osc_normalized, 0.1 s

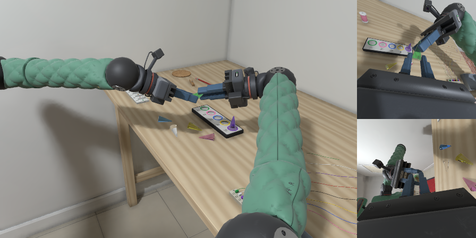R 862 173 161, -64 73 -24, 46 12 -88, 14. L 830 187 152, 84 -35 -41, -30 -94 17, 23. Camera 390 -386 482, 49 72 -49, 82 -57 0

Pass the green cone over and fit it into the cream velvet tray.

[0.000, 0.000, 0.000, 0.000, 0.000, 0.000, 1.00, 0.000, 0.000, 0.000, 0.000, 0.000, 0.000, 0.26]
